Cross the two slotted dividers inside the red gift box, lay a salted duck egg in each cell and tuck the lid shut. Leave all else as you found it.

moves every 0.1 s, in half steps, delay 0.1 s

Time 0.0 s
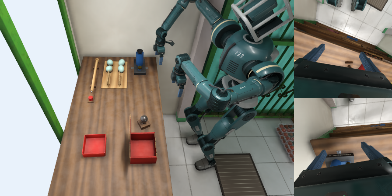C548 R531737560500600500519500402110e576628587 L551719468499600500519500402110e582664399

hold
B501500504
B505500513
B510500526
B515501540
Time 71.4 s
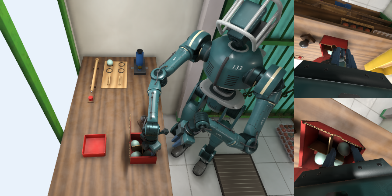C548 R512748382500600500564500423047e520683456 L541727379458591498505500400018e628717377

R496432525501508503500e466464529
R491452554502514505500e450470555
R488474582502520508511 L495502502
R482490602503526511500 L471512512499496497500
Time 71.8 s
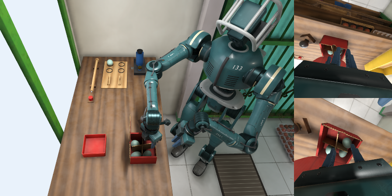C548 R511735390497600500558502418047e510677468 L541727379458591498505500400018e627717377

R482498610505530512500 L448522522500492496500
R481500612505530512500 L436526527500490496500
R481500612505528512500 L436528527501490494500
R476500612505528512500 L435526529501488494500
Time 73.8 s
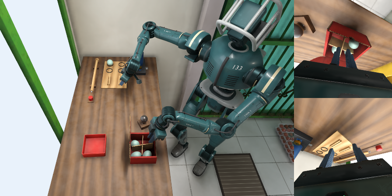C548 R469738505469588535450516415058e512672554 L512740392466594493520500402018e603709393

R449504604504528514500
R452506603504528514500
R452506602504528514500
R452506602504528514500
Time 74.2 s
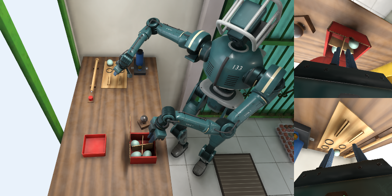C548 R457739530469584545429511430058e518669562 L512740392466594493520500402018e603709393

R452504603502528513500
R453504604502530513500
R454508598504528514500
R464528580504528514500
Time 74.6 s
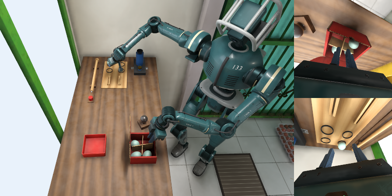C548 R447740550472580553416506446058e519669563 L512740392466594493520500402018e602709393

R474544557504526514500
R487532529502516508500
hold
hold
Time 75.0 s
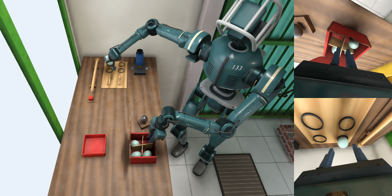C548 R441747564476577559407500462058e516672559 L512740392466594493520500402018e602709393

hold
hold
hold
hold
R496514512500502500500 L498508499
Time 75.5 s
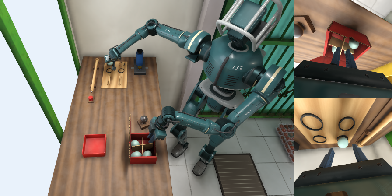C548 R441747563475577559408500462058e516672559 L512740392466594493520500402018e602709393

R490528524 L494518499
R488530527 L490528497
R490528527500502500500 L488534498500498500500
R492524523 L489536499
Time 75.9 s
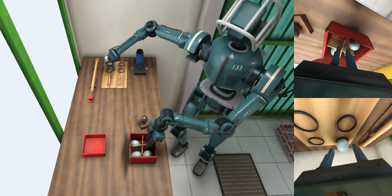C548 R439753569477577560407500464058e514674557 L510745391466594493521500402018e602710394

R492522519 L489532499
R493522517 L490528497
R494518515 L490526497
R498510508
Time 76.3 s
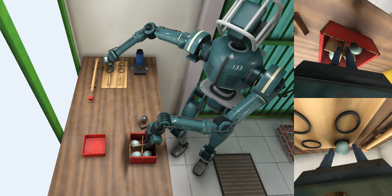C548 R438758573477577560407500464058e512676554 L508752390467594493521500402018e601710397

L498504499
hold
R500500500500500500483 L500500500500500500482
hold
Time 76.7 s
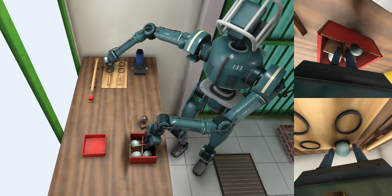C548 R438758573477577560407500464057e512676554 L507753390466594493521500402018e600710397

hold
L500500500
hold
hold
R501478498 L499500493500510500500
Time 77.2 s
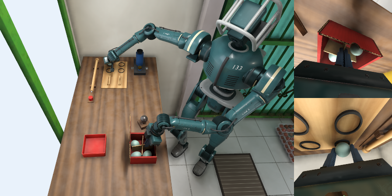C548 R438758573477577560407500464043e512676554 L507753390466594493521500402002e600710397

R504456493498498499500 L500500487500520500500
R508438481496496498500 L500500484500524500500
R513428468496496495500 L498500483500524500500
R517428455494494494500 L498500483500524500500
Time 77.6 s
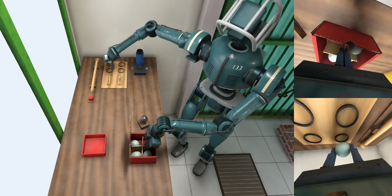C548 R439750571476578558407500462043e515672558 L507753388466594497509500400002e601709395

R524434442492494494500 L500500487500522500500
R532454427490494493500 L500498491499512502500
R539476414490492493500 L500498496499504502516
R544492405492492494500
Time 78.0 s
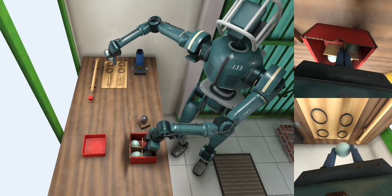C548 R445736556477583551410502457043e520668564 L507752385465594502494500400002e600707393

R547498403492492494500 L500496500
R547500400490492493500 L509474500
R547502400490494493500 L519452499
R548502397490494493500 L527442496
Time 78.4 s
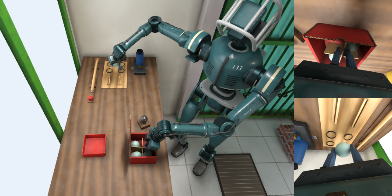C548 R454735538478586546413503451043e519668563 L508750385465594502494500400018e601707392

R548500401491492491500 L534444496500498500500
R548500401490492493500 L549450492499496502500
R548500401490492493500 L563458488501494503500
R548500401492492494500 L576464484502492505500
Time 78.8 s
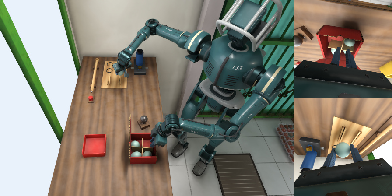C548 R465735516480590538416504446043e514671557 L516737384464593501495499400018e607709386

R547500400492492494500e468512453 L586468483501492507500
R548500401490492493500e470510450 L592470481501492507500
R548498401490492493500e470510446 L584472483502492505500
R548500401490492493500 L551482489501494503500
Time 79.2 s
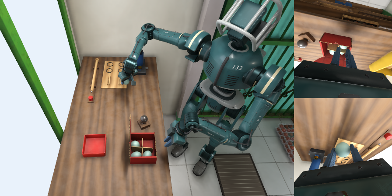C548 R475734494483593531420505441043e508674548 L534730381459591499502499400018e622716379

R547498400490492493500
R547500403490492493500
R547500403492492494500
R548500401492492494500
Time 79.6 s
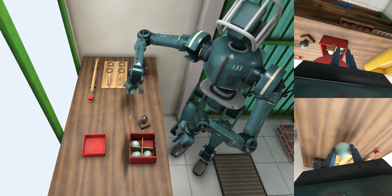C548 R487734470486596523424505435043e501678529 L541727379458591498504499400018e627718378

R547498400489492494500e486510424
R544500401489492494500e490504422
R542500400490492493500
R541502397490492493500
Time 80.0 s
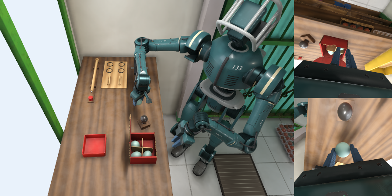C548 R498734448490598516429504430043e498680511 L541727379458591498504499400018e627718378

R537502397490492493500
R530502398489492494500
R527504394489492494500
R524506395492492494500
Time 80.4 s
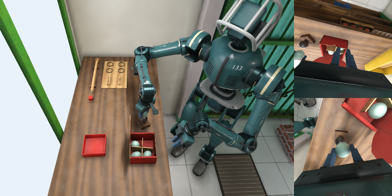C548 R505735425495600508433503426043e501683492 L541727379458591498504499400018e627718378

R520506395491492495500
R516506393489492494500e533498413
R514506401489492494500e534494423
R508504438
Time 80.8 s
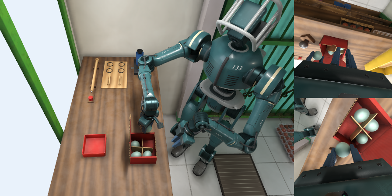C548 R510736401500600502438501422043e508684473 L541727379458591498504499400018e627718378

R501502480
hold
hold
hold
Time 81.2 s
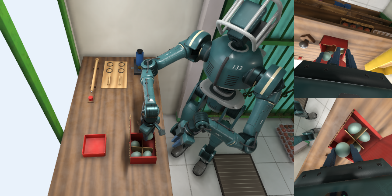C548 R511736396500600500439500421043e509684471 L540727379458591498504499400018e627718378

hold
R502520501498496499500
R505540503497492501500
R504544505497494501500
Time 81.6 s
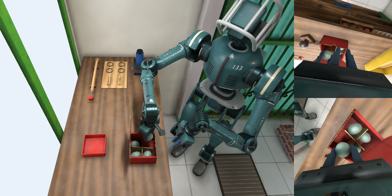C548 R511741397500600499441499419043e509686472 L541727379458591498504500400018e627718378

R502536501
R500534500
R501532498
R500532500
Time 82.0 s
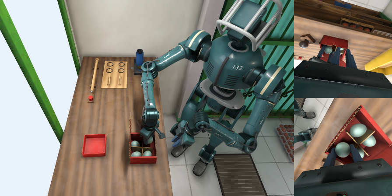C548 R511748397500600498442499419043e510689472 L541727379458591498504500400018e627718378

R500530500
R500528500
R500526500
R500518500
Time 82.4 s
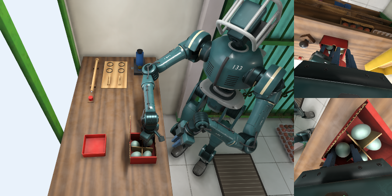C548 R511754396500600498442499419043e511692472 L541727379458591498504500400018e627718378

R500508500
R500502500
R500502500500500500504
hold
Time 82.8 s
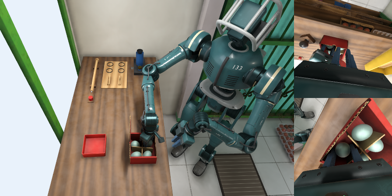C548 R511756396500600498442499419047e512693472 L541727379458591498504500400018e627718378

hold
hold
hold
R502480501
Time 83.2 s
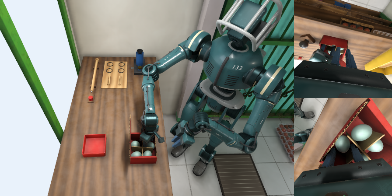C548 R511756396500600498442499419047e512693472 L541727379458591498504500400018e627718378

R502458501
R500436500e487464500
R497426501500498500500
R496424503499490502500
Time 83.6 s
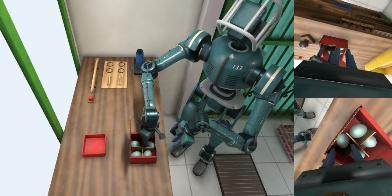C548 R511744397500600498442498418047e509687473 L541727379458591498504500400018e627718378

R492428507500480504500 L495502502
R483442516496460512500 L472512506501502498500
R474456523493442517500 L449522511500506496500
R468464526492434519500 L436526513498508495500
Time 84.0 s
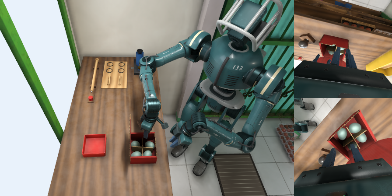C548 R509732399494600495462493408047e507682475 L537729380459591499503500400018e625717379

R468466526492430519500 L434526513500508496500
R471466525494428520500e478474554 L436526513500506496500
R472466523493428521500 L436526513498506495500
R471466525491428520500 L434526513498508495500
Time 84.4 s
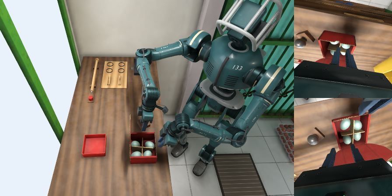C548 R502724405485597483517486402047e501677487 L522735383463593501497500400018e614713383

R472468526491430520500 L440524511500508496500
R473466524491430520500 L464514508
R475466525492428519500
R475466525494428520500
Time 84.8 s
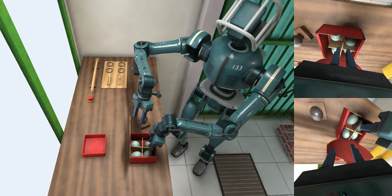C548 R496717410483593467567486427047e498675501 L512740385466594503493500400018e603706389

R475466525493428521500 L500500500
R475466525491428520500e500488555
R478470524492432519500e502486551
R487480516495458513500e502494526
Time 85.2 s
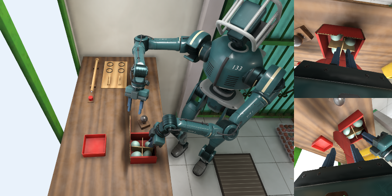C548 R490708417492588453598498479047e498672517 L512739385466594502493500400018e603707389

hold
R500500500500498500500
hold
hold
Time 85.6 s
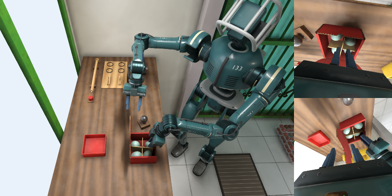C548 R490707417493587452599500485047e498672518 L512739385466594502493500400018e603707389

R500502500
hold
hold
L497508501
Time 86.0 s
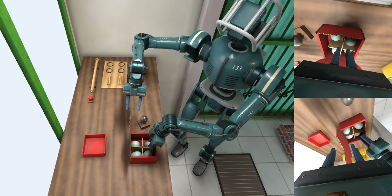C548 R489708417493587452599500485047e498672518 L512739385466594502493500400018e603707389

L495520502500498500500
L490530502
L487534502
L487534502
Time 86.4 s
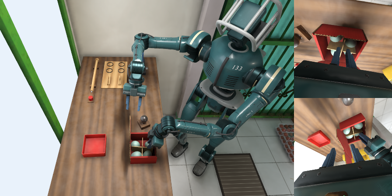C548 R490708417493587452599500485047e498672518 L511744385466594502494500400018e603707390

L488532501
L488530501
L491526500
L496514500
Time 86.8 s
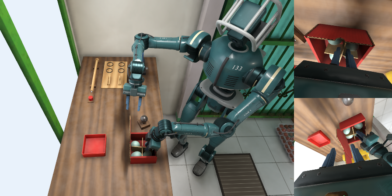C548 R490708417493587452599500485047e498672518 L508751386466594502494500400018e601708393

L498504499
hold
L498504499498498499482
hold
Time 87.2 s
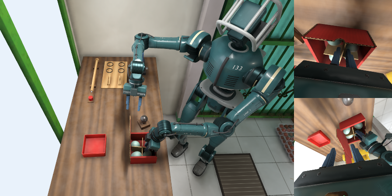C548 R490707417493587452599500485047e498672518 L508752386466594501494499400018e601707393

L500504500500500500500
hold
L501502498
hold
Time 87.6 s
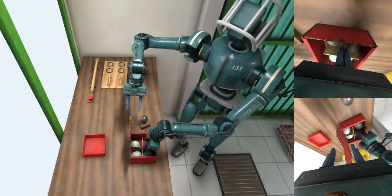C548 R490708417493587452599500485047e498672518 L507752386466594501494499400002e601708393

hold
hold
hold
L502502505500494500500
L502500510500488500500
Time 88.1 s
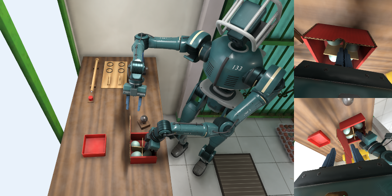C548 R490708417493587452599500485047e498672518 L507752386466594501495499400002e601708394

L502500513500486500500
L501500512500488500500
L500498509
L500498504500498500516
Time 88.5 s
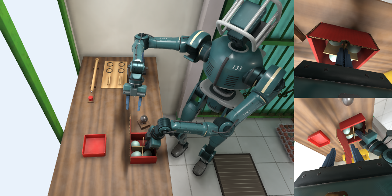C548 R490708417493587452599500485047e498672518 L508752388466594498504499400002e601709394

L500500500
hold
hold
L500494500
